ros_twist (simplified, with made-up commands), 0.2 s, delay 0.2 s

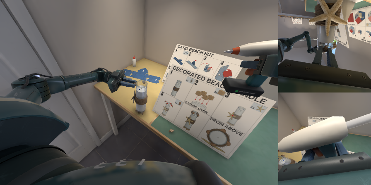R 539 -154 392, 87 23 -44, 26 -96 0, 55. L 495 261 204, 8 -100 0, 99 8 15, 16. Base. Camera 104 36 566, 65 32 -69, 44 -90 0

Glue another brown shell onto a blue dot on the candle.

right_twist: {linear: {x: 0.000, y: 0.000, z: 0.000}, angular: {x: 0.00, y: 0.00, z: 0.00}}
right_gripper: {position: 0.052}
left_twist: {linear: {x: -0.002, y: 0.014, z: -0.001}, angular: {x: 0.00, y: 0.00, z: 0.00}}
left_gripper: {position: 0.011}
cmd_vel: {linear: {x: 0.000, y: 0.000}, angular: {z: 0.00}}
